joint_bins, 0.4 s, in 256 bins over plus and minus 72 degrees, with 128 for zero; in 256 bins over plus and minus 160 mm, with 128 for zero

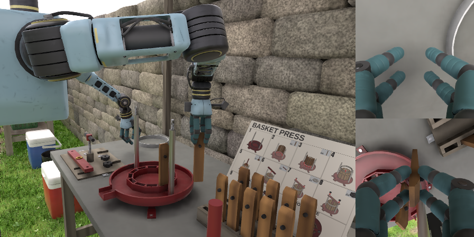R joints 101 28 -113 87 -79 75 -8, 514 -123 234, -1 -3 -100, -45 -89 3, 7, tips 19 -12 131, 19 12 131, -19 12 131, -19 -12 132. L joints 80 54 -120 61 -82 40 24, 553 472 64, 25 7 -97, 93 25 26, 26, tips 19 21 131, 19 -21 131, -19 -21 131, -19 21 131. Torso joints 732. Base. Camera -33 -768 493, 56 80 -22, 82 -57 3

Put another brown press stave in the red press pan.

126 112 133 130 125 130 77 0 128 128 128 128 128 128 128 128 128 128 128 128 128 128 128 128 128 128 128 59 128 128 128 128 128 128 128 128 128 128 128 128 128 128 128 128
